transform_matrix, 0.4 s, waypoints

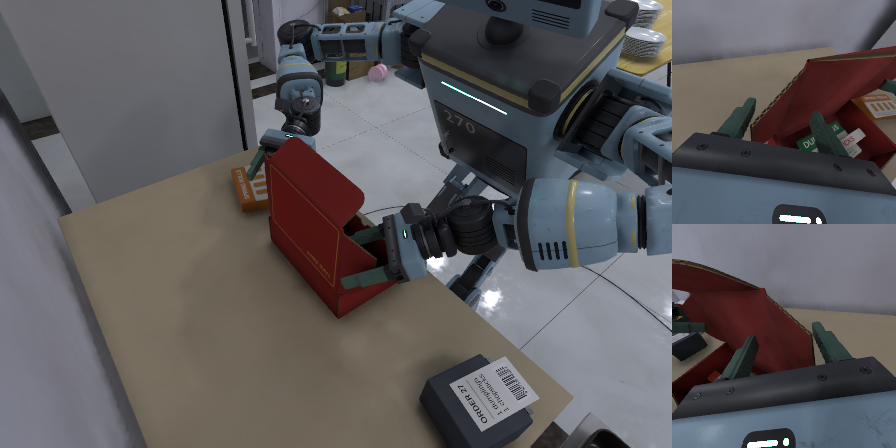R 594 -144 173, 82 56 -15, 56 -83 1, 76. L 602 116 164, 72 -55 -43, -61 -79 0, 76. Base. Camera 906 440 684, -46 -55 -70, -79 62 3
right matrix: 0.117 0.564 0.818 0.594 0.087 -0.826 0.557 -0.144 0.989 0.006 -0.145 0.173; gripper: 0.076
left matrix: 0.341 -0.609 0.717 0.602 -0.266 -0.794 -0.547 0.116 0.902 -0.004 -0.432 0.164; gripper: 0.076
base: 0.000 0.000 0.000

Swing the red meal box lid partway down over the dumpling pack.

right matrix: 0.115 0.584 0.804 0.595 0.089 -0.812 0.577 -0.143 0.989 0.006 -0.145 0.174
left matrix: 0.331 -0.622 0.710 0.604 -0.261 -0.783 -0.565 0.116 0.907 0.001 -0.421 0.165
